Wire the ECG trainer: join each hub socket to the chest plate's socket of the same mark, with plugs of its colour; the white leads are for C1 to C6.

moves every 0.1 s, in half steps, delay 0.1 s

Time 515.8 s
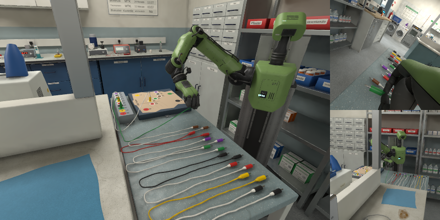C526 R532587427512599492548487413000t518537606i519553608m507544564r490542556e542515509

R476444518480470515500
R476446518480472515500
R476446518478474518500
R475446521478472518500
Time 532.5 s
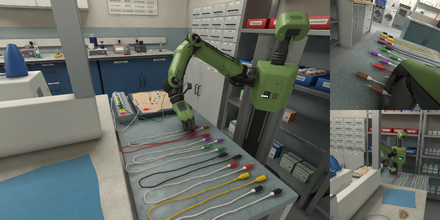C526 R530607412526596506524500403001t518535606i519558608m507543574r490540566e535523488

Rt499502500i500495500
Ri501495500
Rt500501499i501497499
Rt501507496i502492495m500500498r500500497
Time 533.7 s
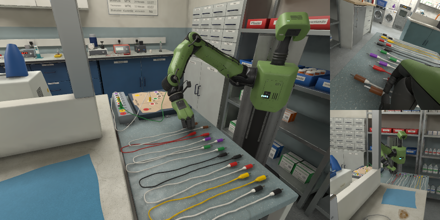C526 R529603412527596506525499403000t517537606i519552607m507544567r490541559e536522488

R445428505482492508500t501507497i501494497m500500497
R429426508477492514500m500501498
R417428510476496518500r500501499
R413432510478498522500m500501499
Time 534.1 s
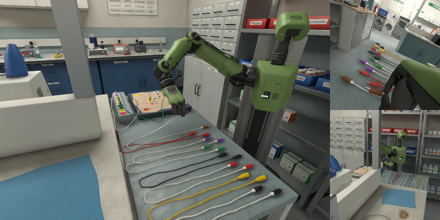C526 R516588413519598493530488406000t517537607i519552608m507544563r490542556e536522493

R411438512479500526500
R408442515480502528500
R406448516482504529500t502508496i502493496r500501500
R405452518483506531500
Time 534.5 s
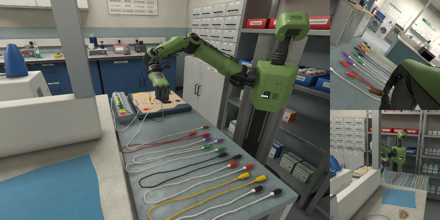C526 R497575416501598478533479408000t517537607i519552608m507545562r490542556e535523497

R404458521485508532500
R402464528486510534500i498494496
R402474536486510534500i498493496
R407484549488508533500i499494496
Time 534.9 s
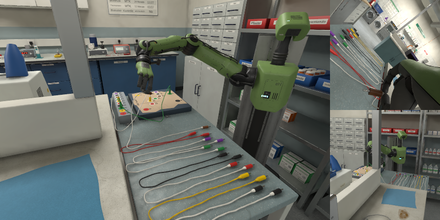C526 R475566421476592468533477408000t517537606i521552608m507545562r490543556e534525499

R410492561489506531500
R416496572490506528500t501505498i498496498m500500501
R422496578490506528500m500500502r500499502
R425496581493506530500m500499503
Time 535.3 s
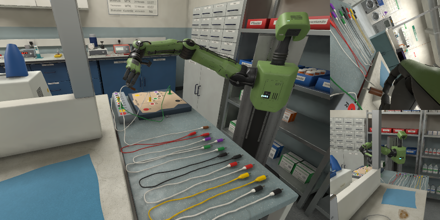C526 R456564434456582463534477409000t517537607i520552608m507545563r490543556e532531503

R429498584495508529500t501506497i501495497r500499502
R431500586497510528500t501507496i501494496
R433504585499512530500m500501499r500500499
R434508587502514531500
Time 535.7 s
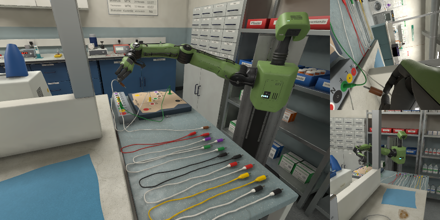C526 R441564452437569463533480408000t517537607i519552608m507544565r490542558e530538508

R437516586504516530500
R443526582505516528500
R454538565506514523500t502508496i502493496m500500499r500501499
R470550543505510515500
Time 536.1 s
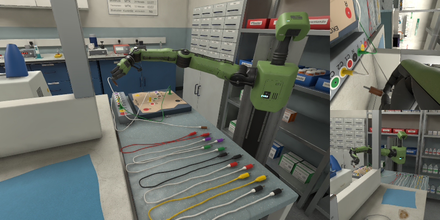C526 R428568470421554472526489404000t516537607i519552608m507545564r490542557e529545512

R485544520504504507500
R496522506
Rt501505498i497496498r500500501
R501498497500500500500m500500502r500499502
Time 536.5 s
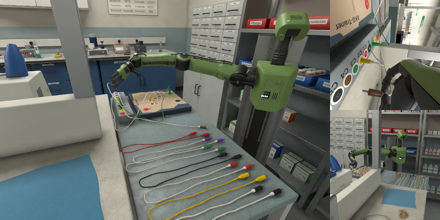C526 R425575475417551476524492403000t517537607i522551608m507545563r490543556e528550515

hold
Rt502506497i501495497m500499502r500499502
hold
Rt502507496i502494496m500500499r500500499
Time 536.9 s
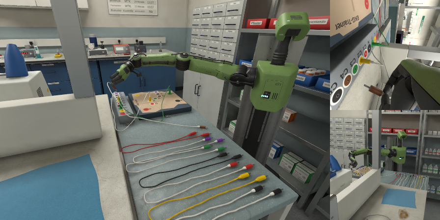C526 R425575475417551476524492403000t517537607i519552608m507544565r490542559e528550515

R500510500497502499500
R497526499492506496500
R497536499492508494500t501508496i499493496m500501499r500501498
R497532499
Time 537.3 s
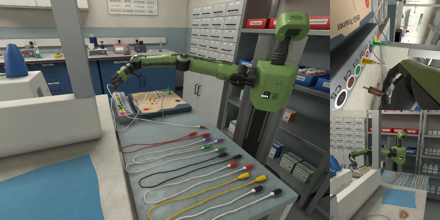C526 R425578474418552476521489403000t517537607i522552608m507545564r490542557e528552516

R500522500
R502516499
R502514499
R500512500
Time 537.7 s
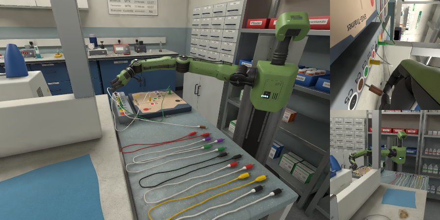C526 R425583474418552477519488403000t516537607i519552608m507545564r490543556e528554517

R500508500
R500506500
hold
R502504499
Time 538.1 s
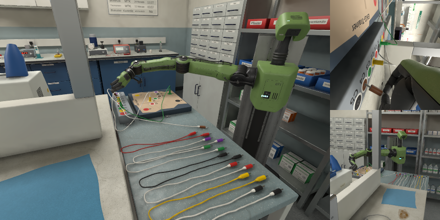C526 R424585474418552477519488403000t516537607i519552608m507545564r490543556e528555518

Rt502509495i502492495m500500499
R504502501499498498500t503511494i502491494
R507500502499494498500t503512494i502489493
R509498503499492498500t503513493i502488492
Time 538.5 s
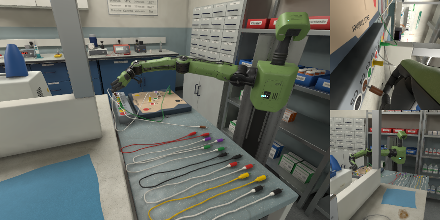C526 R425584474418552476520487403000t516537607i519552608m507545563r490543556e528555518

R514500504499490498500t504515492i503487491
R516502505499488498500t504515491i503486490
R517504507501486497500
R519506506501486497500t504516491e501506502
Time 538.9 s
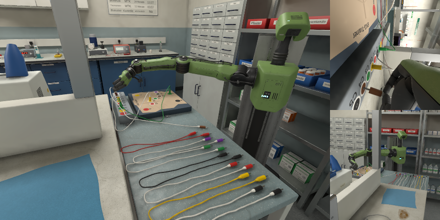C526 R428583475420553470527487405000t515537607i519552608m507545563r490543556e528555518

R514506504e499500504
R507504502500496500500
R503506503
hold
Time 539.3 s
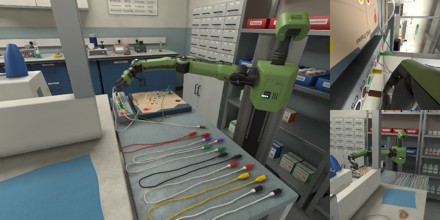C526 R430584475422553466533487406000t514538607i519552609m507545563r490543556e529556518

hold
hold
hold
hold
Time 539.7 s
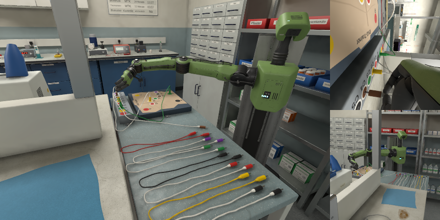C526 R430584475422553466533487406000t514538607i519552609m507545563r490543556e529556518

hold
hold
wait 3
R499508503500500500500
R499512504
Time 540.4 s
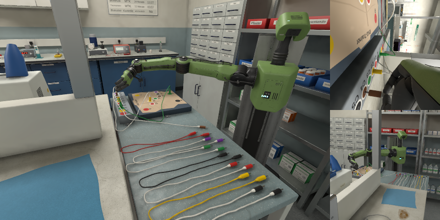C526 R430584475422553466533487406000t514538607i519552609m507545563r490543556e529556518

R499516504500500500500
R499518503
R499520503
R497522503
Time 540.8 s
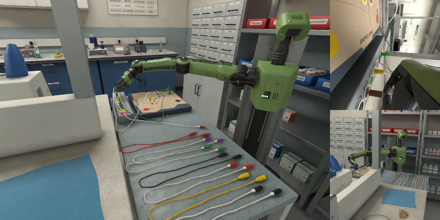C526 R430585475422552466533487406000t513538607i519553609m507545563r490543556e529557519

R495526504500502500500
R495528504
R497528503
hold
